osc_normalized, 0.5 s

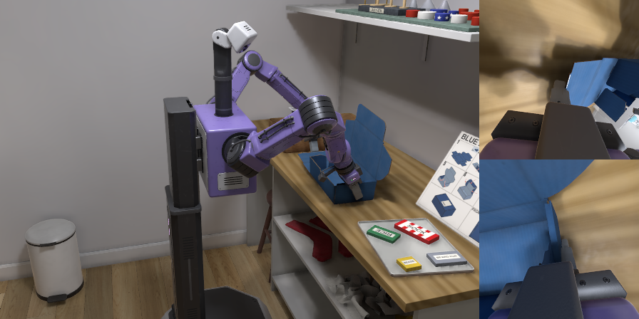R 502 -178 33, 46 10 -88, 1 -99 -10, 12. L 502 225 34, 0 -50 -87, 1 -87 50, 0. Base. Camera -260 -1583 778, 21 91 -37, 97 -23 -1

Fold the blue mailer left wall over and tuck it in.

[-0.001, 0.020, -0.009, -0.154, -0.003, 0.007, 0.99, 0.007, -0.256, 0.423, 0.315, -0.008, -0.002, 1.00, 0.000, 0.000, 0.000]
